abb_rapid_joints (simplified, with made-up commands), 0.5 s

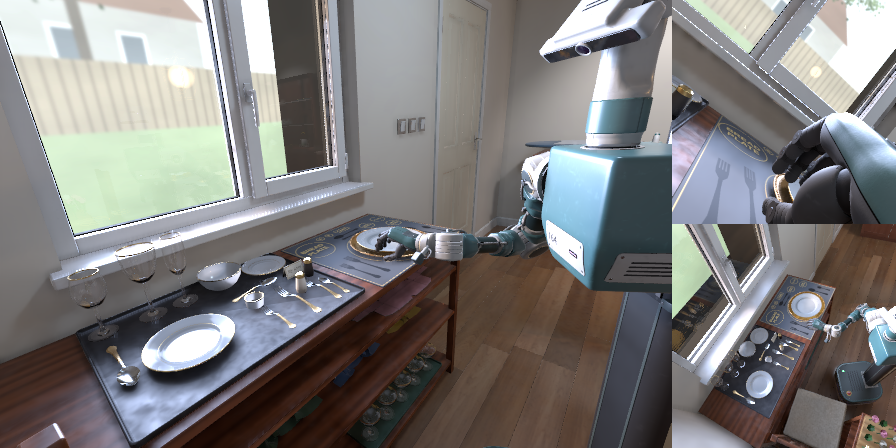R joints -18 43 -11 135 -40 -73 74, 446 -327 839, 57 -40 -72, 60 -40 69, 22, tips 16 28 124, 21 66 125, 4 65 125, -13 66 121, -28 68 109. Torso joints 604. Base. Camera 391 605 1245, 20 -93 -31, -98 -19 -7
MoveAbsJ [-17.9,43.2,-10.6,135.4,-40.5,-73.5,74.1], v10, fine, tool0;
g_MoveTo 22.3;
Set_thumb [15.5,28.3,124.3];
Set_index [21.1,65.6,125.4];
Set_middle [4.2,65.5,125.2];
Set_ring [-12.6,65.9,121.1];
Set_little [-27.7,67.9,109.3];
Set_torso [604.3];
Set_base [0.0,0.0,0.0];

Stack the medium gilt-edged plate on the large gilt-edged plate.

MoveAbsJ [4.2,29.8,-28.8,124.4,-43.7,-70.5,64.9], v300, fine, tool0;
g_MoveTo 22.2;
Set_thumb [15.3,27.7,124.2];
Set_index [21.1,66.3,125.3];
Set_middle [4.3,65.9,125.2];
Set_little [-27.6,67.2,109.5];
Set_torso [603.3];
